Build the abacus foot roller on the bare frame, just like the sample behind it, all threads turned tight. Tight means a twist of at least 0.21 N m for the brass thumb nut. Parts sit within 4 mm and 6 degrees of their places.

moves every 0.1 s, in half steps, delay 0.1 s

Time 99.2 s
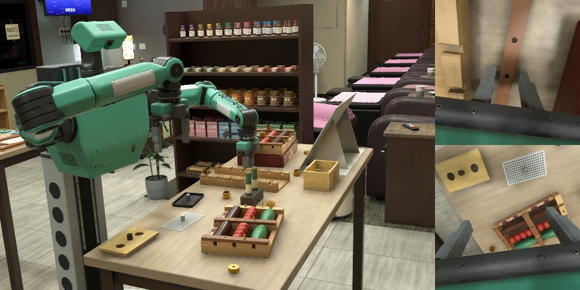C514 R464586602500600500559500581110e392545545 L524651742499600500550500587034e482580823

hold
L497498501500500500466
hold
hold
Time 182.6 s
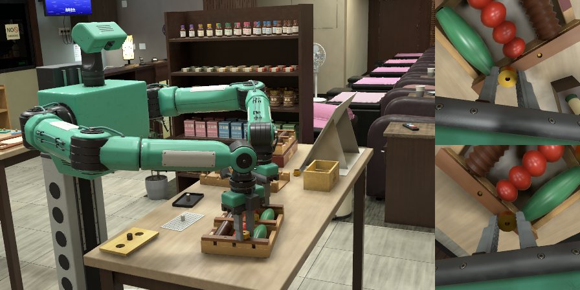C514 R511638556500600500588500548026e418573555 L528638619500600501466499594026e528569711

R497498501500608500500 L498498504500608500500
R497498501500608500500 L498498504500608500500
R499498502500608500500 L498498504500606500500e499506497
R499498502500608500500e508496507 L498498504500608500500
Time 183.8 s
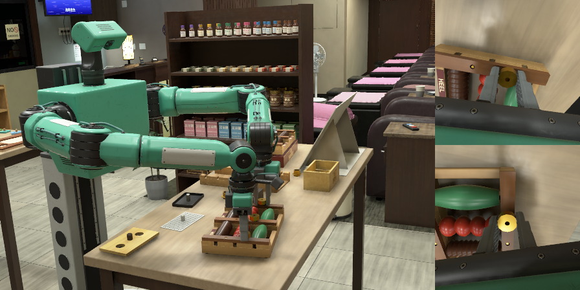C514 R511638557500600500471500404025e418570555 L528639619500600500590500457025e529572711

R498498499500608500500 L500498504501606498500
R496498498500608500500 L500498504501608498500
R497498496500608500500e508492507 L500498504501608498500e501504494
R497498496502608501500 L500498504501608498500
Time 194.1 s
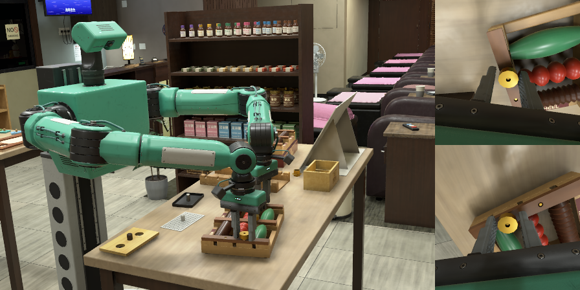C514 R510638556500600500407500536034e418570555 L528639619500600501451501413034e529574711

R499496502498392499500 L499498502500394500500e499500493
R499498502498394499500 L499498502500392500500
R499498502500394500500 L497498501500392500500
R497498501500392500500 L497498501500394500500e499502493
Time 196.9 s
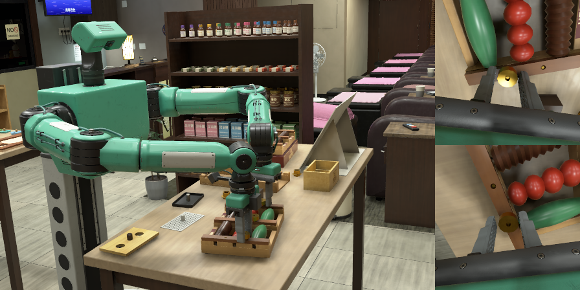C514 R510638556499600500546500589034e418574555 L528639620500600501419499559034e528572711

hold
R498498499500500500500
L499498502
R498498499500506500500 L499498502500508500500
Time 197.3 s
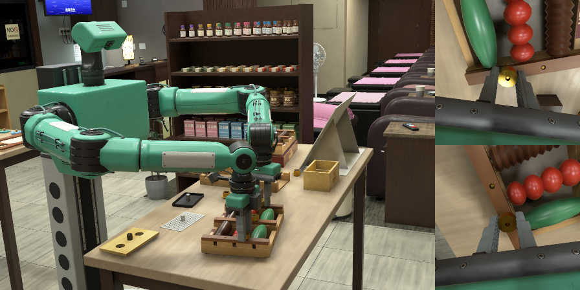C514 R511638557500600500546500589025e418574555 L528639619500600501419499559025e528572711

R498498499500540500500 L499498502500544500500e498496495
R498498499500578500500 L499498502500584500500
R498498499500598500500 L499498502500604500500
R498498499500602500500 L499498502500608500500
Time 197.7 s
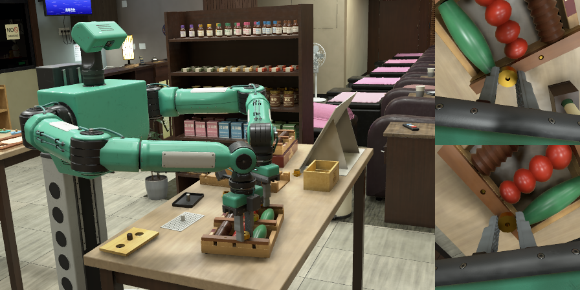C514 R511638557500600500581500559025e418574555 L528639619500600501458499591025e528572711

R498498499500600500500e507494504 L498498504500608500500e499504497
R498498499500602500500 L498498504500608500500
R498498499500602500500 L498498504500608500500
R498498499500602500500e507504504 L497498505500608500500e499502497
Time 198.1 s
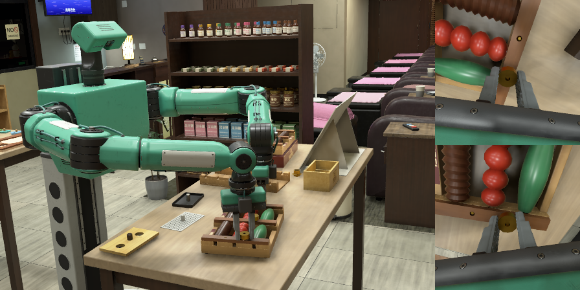C514 R511638557500600500599500490025e418573555 L528639619500600501535499594025e528573711

R498498499502602501500 L497498505500608500500
R498498499502602501500 L497498505500608500500
R498498499500602500500 L499498506500608500500e501506498
R498498499499596502500 L499498506500604500500
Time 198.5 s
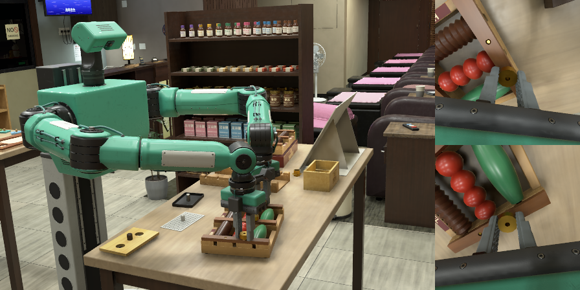C514 R511638557500600500567500426025e418572555 L528639619500600500591500541025e528573711

R498498499499574502500 L499498506500580500500
R496498498500550500500 L501498507500552500500
R496498498500538500500 L501498507500538500500e500498496
R496498498500536500500 L501498507500536500500
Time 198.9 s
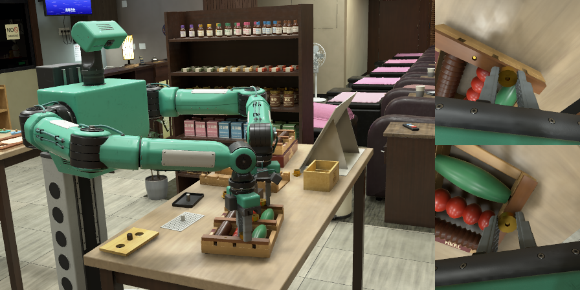C514 R511638557500600500531500405025e418572555 L528639619500600500600500497025e528573711

R498498499500534500500 L501498507501536498500
R498498499500538500500 L502498505501536498500
R498498499502562501500 L502498505500542500500
R498498499502580501500 L502498505500546500500
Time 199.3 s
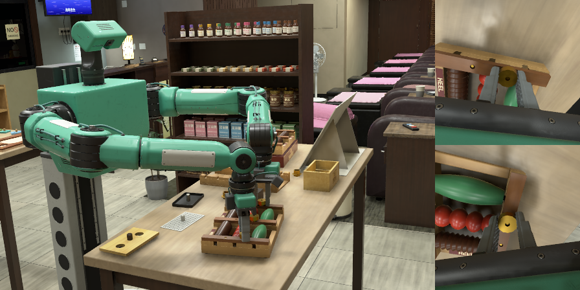C514 R511638557500600500499500400025e418572555 L528639619500600500595500469025e528573711

R498498499500566500500 L502498505501538498500
R499498502500482500500 L499498502500490500500
hold
hold
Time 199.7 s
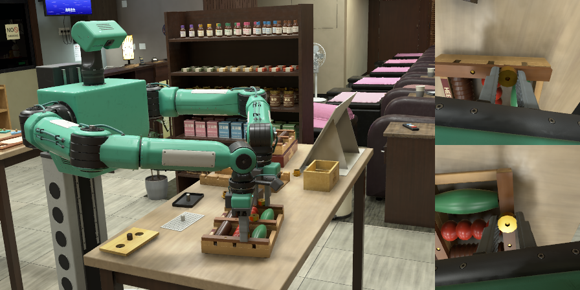C514 R511638557500600500492500400025e418572555 L528639619500600500593500464025e528574711

hold
hold
R499498502500506500500
R499498502500512500500
R499498502500528500500
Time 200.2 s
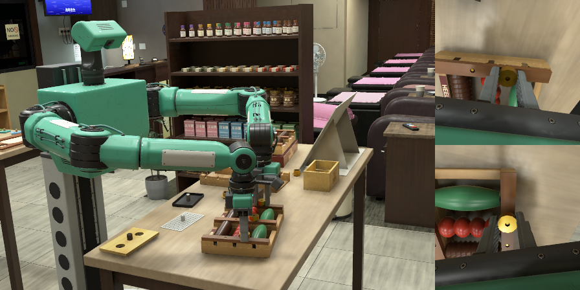C514 R511638557500600500489500401025e418572555 L528639619500600500594500465025e528574711

R499498502500544500500
R499498502500552500500
R499498502500554500500
R499498502500554500500
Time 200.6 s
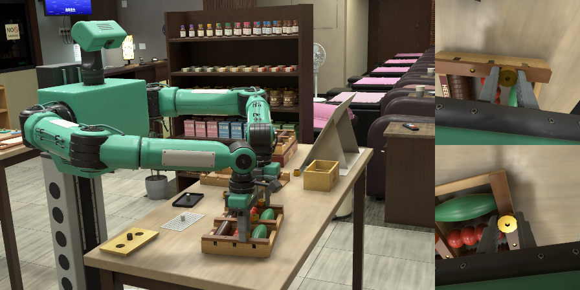C514 R511638557500600500459500409025e418572555 L528639619500600500594500465025e528574711

R499498502500554500500
R499498502500554500500
R499498502500552500500
R499498502500490500500
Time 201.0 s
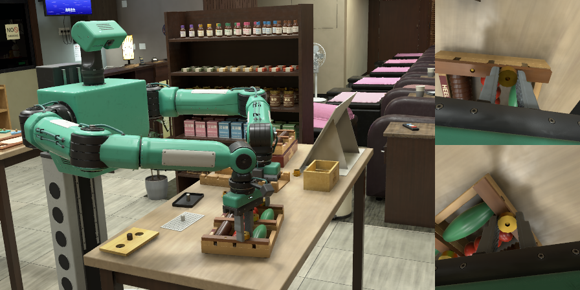C514 R511638557500600499427500431025e418572555 L528639619500600500594500465025e528574711

hold
hold
hold
hold
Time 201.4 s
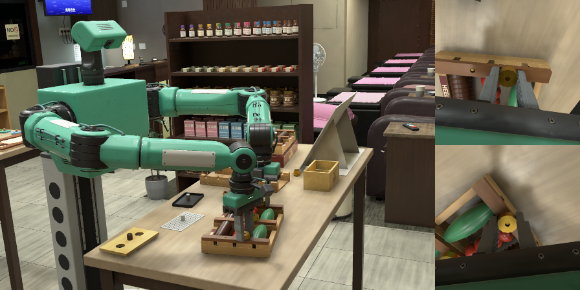C514 R511638557500600499433499426025e418572555 L528639619500600500594500465025e528574711

R499498502500510500500 L499498502500512500500
R499498502500520500500 L499498502500524500500
R499498502500518500500 L499498502500518500500
hold
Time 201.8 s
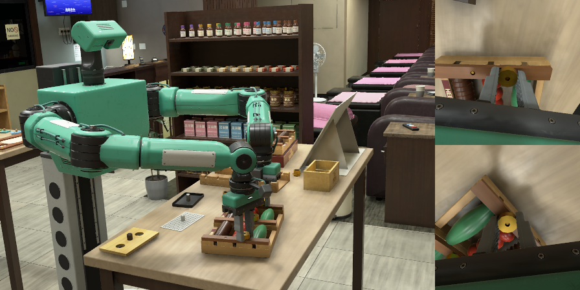C514 R511638557500600499428499431025e418572555 L528639619500600500589501455025e528574711

L499498502500502500500
hold
hold
L499498502500512500500
L499498502500524500500
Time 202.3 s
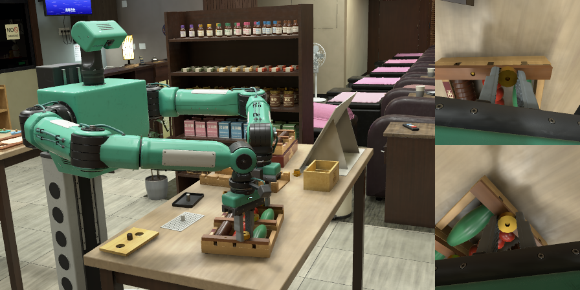C514 R511638557500600500427499432025e418572555 L528639619500600500589501454025e528574711

L499498502500528500500
L499498502500526500500
L499498502500518500500
hold
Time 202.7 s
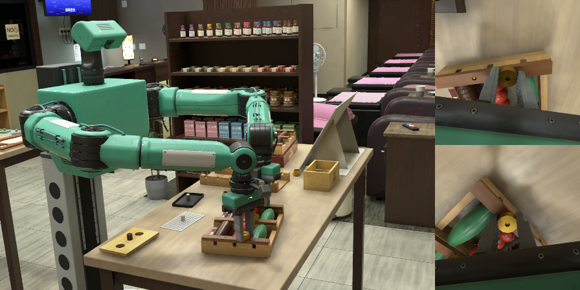C514 R511638557500600500427499432025e418572555 L528639619500600500579501439025e528575711

hold
R499498502500502500519 L499498502500502500519
hold
hold
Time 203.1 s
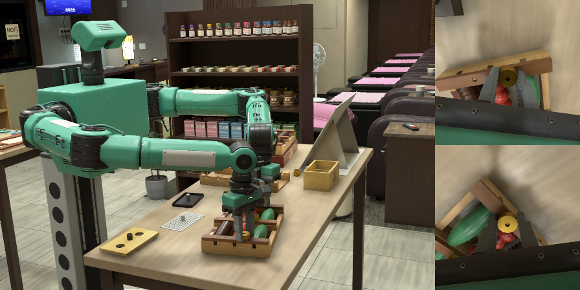C514 R511638557499600500426499432044e418572555 L528639619500600500578501437044e528575711

hold
R497494501 L497494501
R495474502 L496474503
R490450501 L496450507
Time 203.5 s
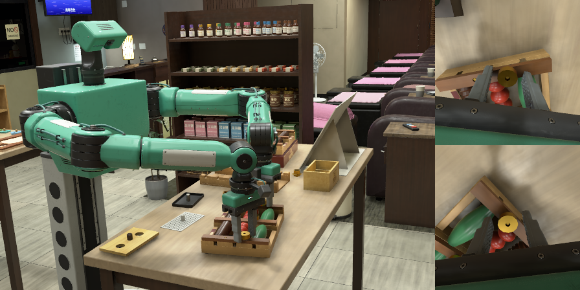C514 R511637557499600500426499433044e418571555 L528637619499600500578501437044e529574711

R468428505 L491430529e505462528
R443420508 L484420555
R428416511 L480416571
R424422511500500500500 L479422573
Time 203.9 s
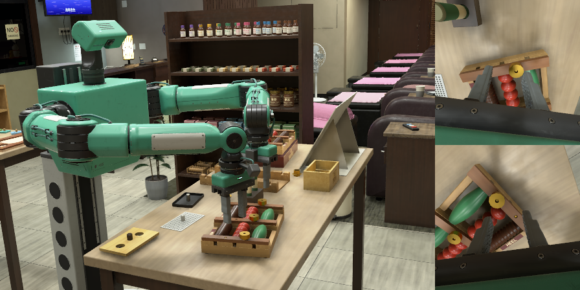C514 R501621558500600499426500433044e408563549 L525622628500600500578500437044e530565721

R436438508 L483438561
R453454506 L487454545
R475476504 L494476524
R490492501 L497490510
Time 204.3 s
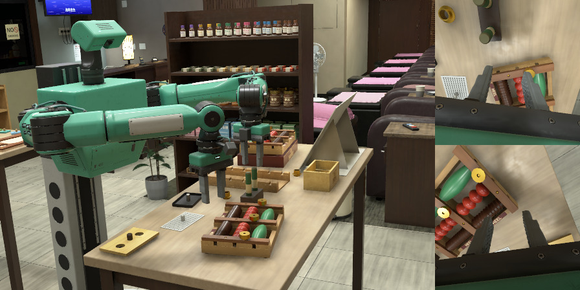C514 R491611559500600499426500433044e399558545 L523611638500600500578500437044e531561730

hold
hold
hold
hold
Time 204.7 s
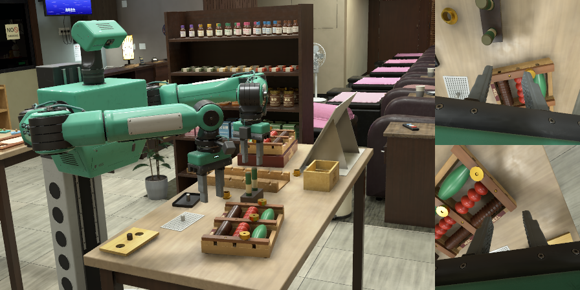C514 R491611559500600500426500433044e399558545 L523611638499600500578501437044e531561730

hold
hold
hold
hold
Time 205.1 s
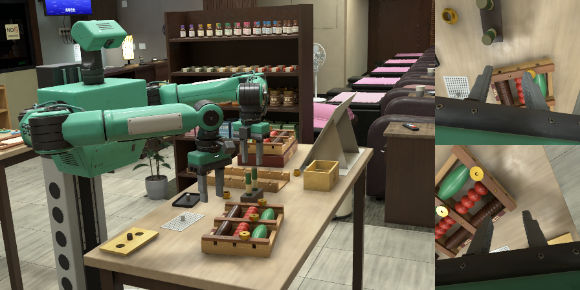C514 R491611559500600500426500433044e399558545 L523611638499600500578501437044e531561730

hold
hold
hold
hold
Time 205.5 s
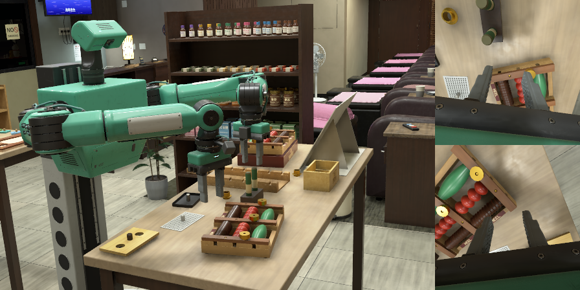C514 R491611559500600500426500433044e399558545 L523611638499600500578501437044e531561730

done
